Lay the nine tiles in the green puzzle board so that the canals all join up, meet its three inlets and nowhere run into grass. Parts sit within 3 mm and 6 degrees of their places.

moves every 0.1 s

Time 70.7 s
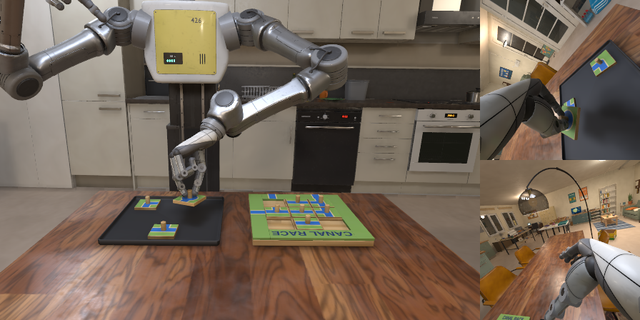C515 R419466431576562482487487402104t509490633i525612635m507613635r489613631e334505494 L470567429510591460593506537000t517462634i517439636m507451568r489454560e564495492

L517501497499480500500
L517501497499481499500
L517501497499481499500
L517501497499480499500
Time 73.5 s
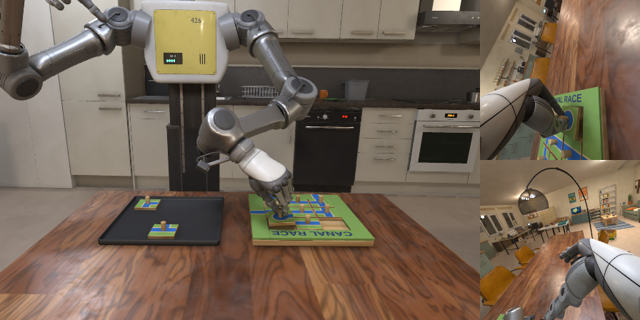C515 R419466431576562482487487402104t509490633i525612635m507613635r489613631e334505494 L524575419538588529431505573000t516462635i517439636m507451567r489454560e542517493

L501501501t501488496
Lt501488496
Lt501488496
Lt501488496
Lt501488496
Lt501488496
Lt501488496
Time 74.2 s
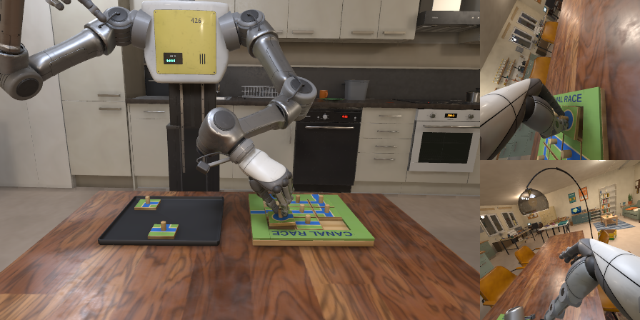C515 R419466431576562482487487402104t509490633i525612635m507613635r489613631e334505494 L524575419538588529431506572000t517462634i517439636m507451567r489454560e541517493

L501501501t501488496
L501503500500499499500t501488496
L501504500501498499500t501488496
L500504500t501488497
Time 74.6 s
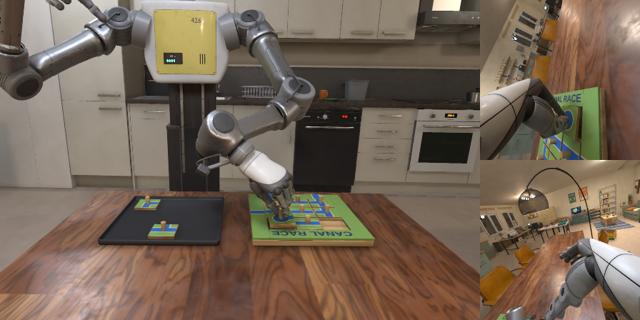C515 R419466431576562482487487402104t509490633i525612635m507613635r489613631e334505494 L524576419538587530430506571000t517462634i517439636m507451567r489454560e540517492

L500504500t501488497
L499504499t501488496
L498503499t501488496
L498502499499500502500t501488496
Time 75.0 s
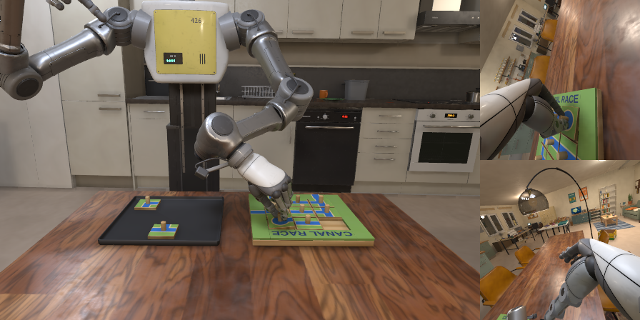C515 R419466431576562482487487402104t509490633i525612635m507613635r489613631e334505494 L523577418538587531430505571000t516462634i517439636m507451567r489454560e539518492

L500503501497500503500t501491497i502509497
L503504503495500505500t500497499i500503499
L504505504494500506500t500501500i500499500
L503503503495500504500
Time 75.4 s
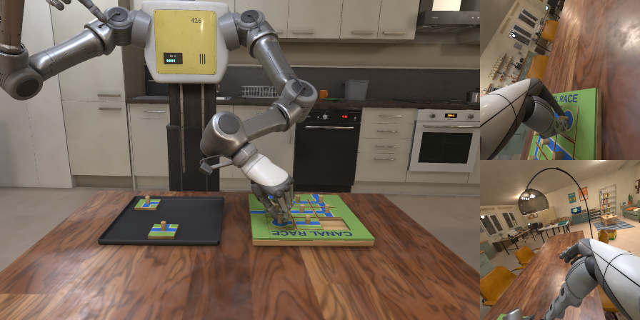C515 R419466431576562482487487402104t509490633i525612635m507613635r489613631e334505494 L524578419532591526430505571002t516463634i517438636m507451567r489454560e542519495

Li500499500
Lt500501500i500499500
L500501501t500503500i500497500
Lt499505500i499495500m500501503r500501503
Lt499503500m500501505r500501506
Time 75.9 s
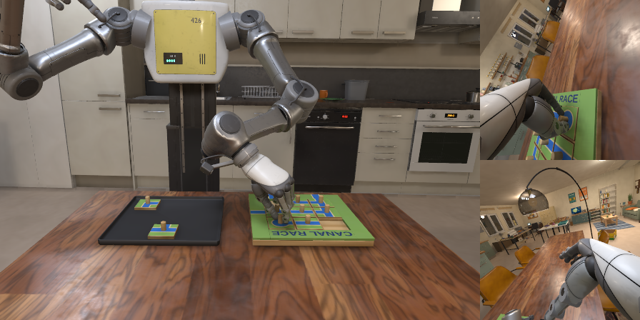C515 R419466431576562482487487402104t509490633i525612635m507613635r489613631e334505494 L524579419531592524430506571006t516465635i517436636m507451568r489454560e543520495

Lt500501500m499501509r500501507
L500501501t500499500r500501506
Lr500501505
Lm500500502
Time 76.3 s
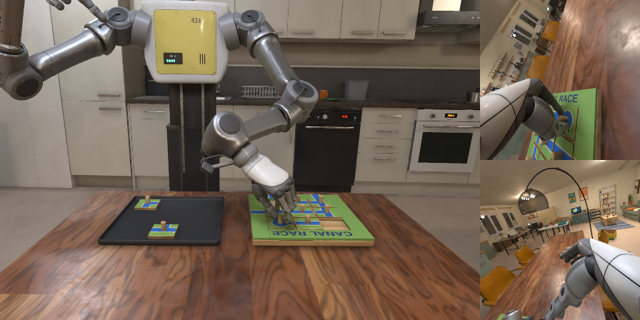C515 R419466431576562482487487402104t509490633i525612635m507613635r489613631e334505494 L524579419531592524429506571009t516467635i516432636m507453577r489456569e543520495

Lt500499500m500500502
Lm500500502
L500496501500501501500t500501499i500499499m500500502
L499488501500503501500m500500502r500500501
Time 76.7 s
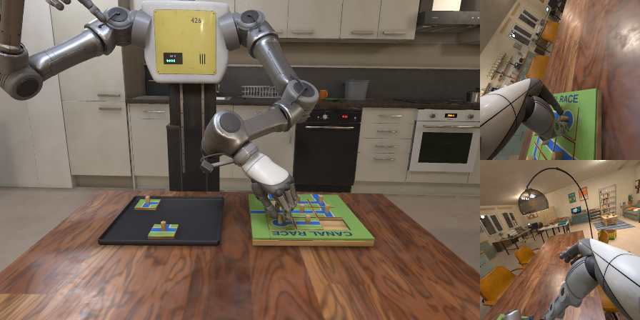C515 R419466431576562482487487402104t509490633i525612635m507613635r489613631e334505494 L524578419531592524430505571008t516467634i516432636m507453579r489456571e544520496

L491482501500507500500e507490495
L477480501500511500500t500501500e502489492
L463483500500514500500
L453491499500516500500
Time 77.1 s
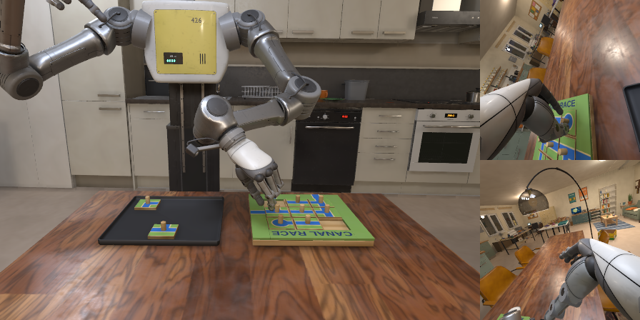C515 R419466431576562482487487402104t509490633i525612635m507613635r489613631e334505494 L512570418535592518443506582010t515468634i517431635m507453580r489456572e545517494

L447498498500516500500
L445501498499515500500e474498488
L446501498499515500500
L447501499500516501500
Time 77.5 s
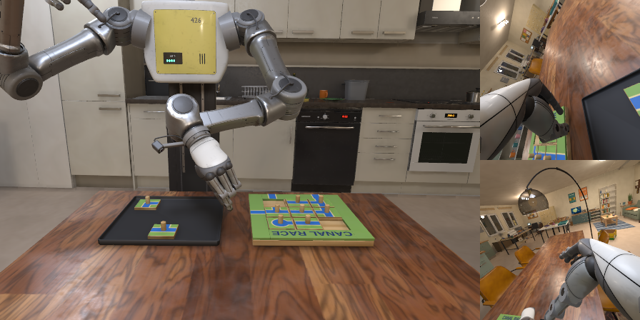C515 R419466431576562482487487402104t509490633i525612635m507613635r489613631e334505494 L490570417538592509463506593010t515468634i517431635m507453580r489456572e534517489

L446501499500516501500
L446503499499516501500e471496490
L448507499499516501500e472495491
L452513499500516501500
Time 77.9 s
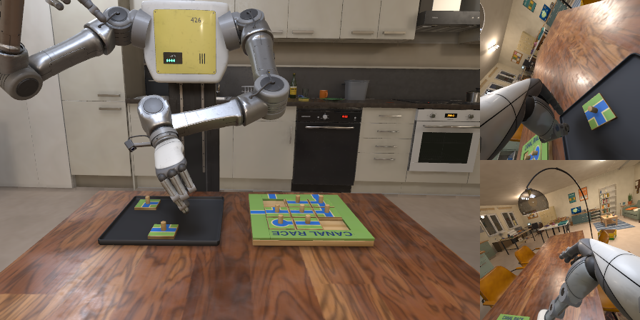C515 R419466431576562482487487402104t509490633i525612635m507613635r489613631e334505494 L467572415539592500486506599010t515468634i517431635m507453580r489456572e522516486

L461514499500514501500
L475511500500510501500
L487506501499506501500
L496503501499503501500
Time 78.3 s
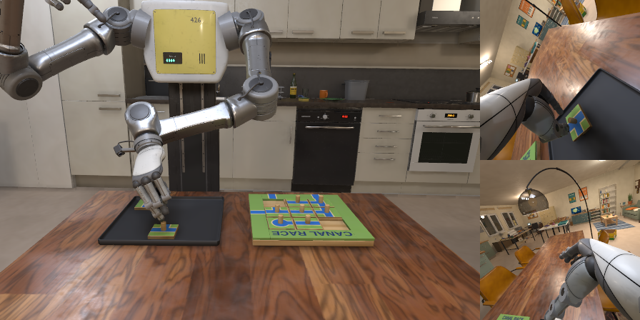C515 R419466431576562482487487402104t509490633i525612635m507613635r489613631e334505494 L457575415538592494499507600010t515468634i517431635m507453580r489456572e515517485

hold
hold
hold
hold
L501506501
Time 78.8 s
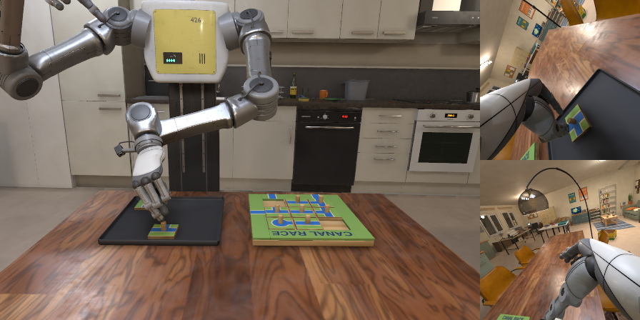C515 R419466431576562482487487402104t509490633i525612635m507613635r489613631e334505494 L457576415538592494499507600010t515468634i517431635m507453580r489456572e515517485

L501511501t500499500
L501514502t501496501i500503501
L501512502
L501509501t500496500i500504500
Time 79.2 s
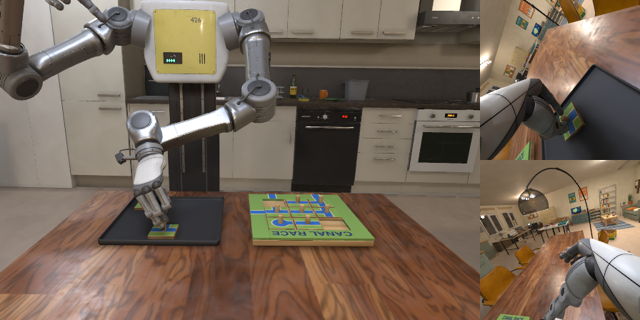C515 R419466431576562482487487402104t509490633i525612635m507613635r489613631e334505494 L457581415538592494499506600006t516465635i517434636m507453580r489456572e514519487

Lt501494500i501506500
L501502501t501494500i501506500
L501501501i501506500
Lt500497499i500504499
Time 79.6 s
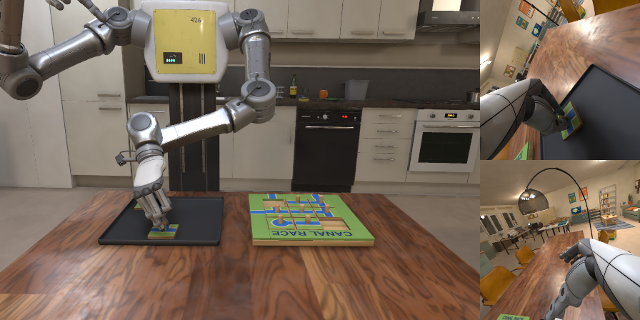C515 R419466431576562482487487402104t509490633i525612635m507613635r489613631e334505494 L457582415538592494499507600001t516462635i517437637m507453580r489456572e514519487

Lt501493497i501508497m500500498r500500498
L501499501t501489496i502512495m500500496r500500497
L504490502500503500500t501488496r500500497e510492494
L508479505500506500500t501487496i502512496m500500497r500500497
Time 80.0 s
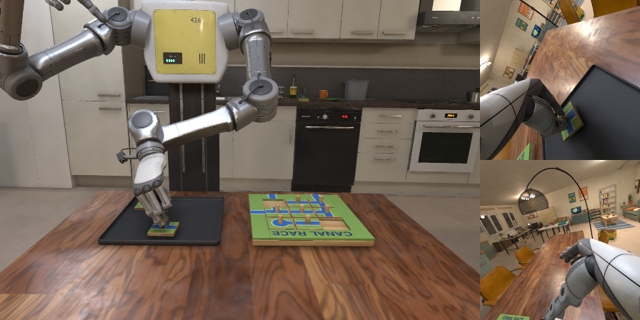C515 R419466431576562482487487402104t509490633i525612635m507613635r489613631e334505494 L458579415538592493502507600000t517462634i517438635m507453577r489456569e515518487

L517472510501512500500t501487496m500500497r500500497
L526471515501517499500t501487496m500500497r500500497
L533478518501519499500t501487496m500500497r500500497
L534488520501519499500t501487496m500500497r500499497e556482507
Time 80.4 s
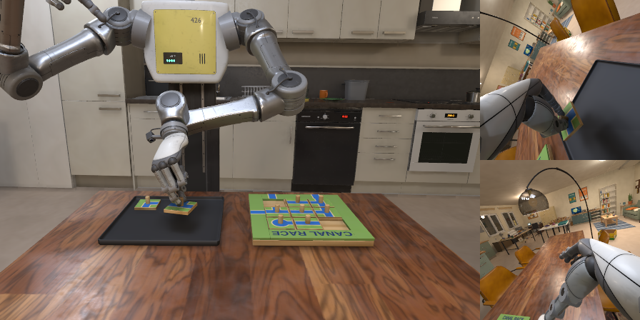C515 R419466431576562482487487402104t509490633i525612635m507613635r489613631e334505494 L466569420536592486522506597000t517461634i517438636m507453574r489456565e535513487

L534496520501520498500
L534500520501520498500t501488496m500500497r500499497
L535502520502520499500t501488496m500500497
L535501520501520499500t501487496m500500497r500499498
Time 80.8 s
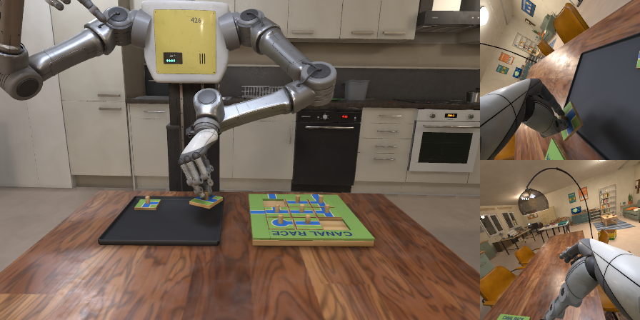C515 R419466431576562482487487402104t509490633i525612635m507613635r489613631e334505494 L482568429532591476553504585000t517461634i517438636m507452570r489455562e557506493

L535501520501520499500t501488496m500499498
L535502520501520499500e543472521
L535502520501520499500e540469521
L535501519500520498500
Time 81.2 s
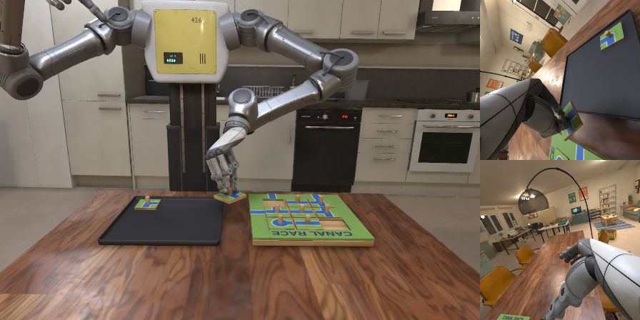C515 R419466431576562482487487402104t509490633i525612635m507613635r489613631e334505494 L496568436526591467575503566000t517461634i517438636m507452568r489454561e575497503

L535502520500520499500
L535502519500520499500
L535501519500520499500
L535502519500520499500
